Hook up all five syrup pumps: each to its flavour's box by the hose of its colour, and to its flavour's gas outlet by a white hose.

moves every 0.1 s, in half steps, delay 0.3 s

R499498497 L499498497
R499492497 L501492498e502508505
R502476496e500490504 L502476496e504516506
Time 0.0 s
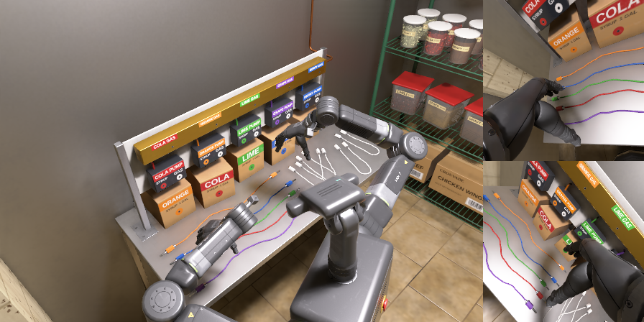C540 R535707500500600500413500550096t515488623i521606624m504606625r487607622l472604602e626693482 L470744432500600500586500450096t515512623i521394624m504394625r487393622l472396602e446700354

R503458495502500501500e500476504 L502460496502500501500e506514505
R502446496e500462504 L502448496e510510507
R500446496e500452500 L501448498e512502506
R499454497e502456501 L499456497e513494505
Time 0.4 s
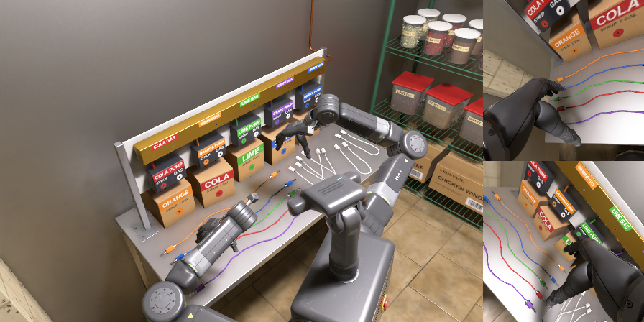C540 R535704500500600500413500550096t515488623i521606624m504606625r487607622l472604602e626692482 L470741432500600500586500450096t515512623i521394624m504394625r487393622l472396602e446701355

R498456499e503456499 L497458496e513492505
R498460499e502458501 L498460499e513494505
R496458498e502456501 L498462499e516498508
R496464498e501462503 L498468499e516504508
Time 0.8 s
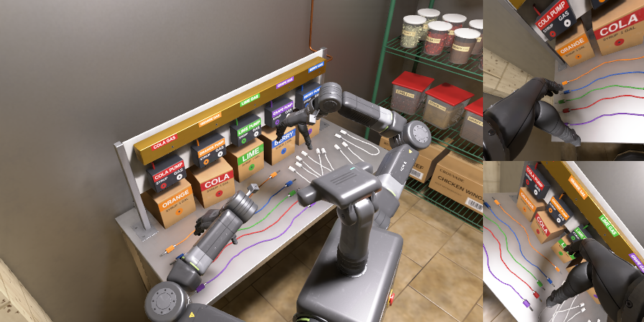C540 R536693500500600500413499550096t515488623i521606624m504606625r487607622l472604602e626683482 L470731432500600500586500450096t515512623i521394624m504394625r487393622l472396602e448702355

R496478500e500476504 L499480497498500499500e518518509
Re499494506 L499494497e512524511
R496498498498500499500 L498500499
hold
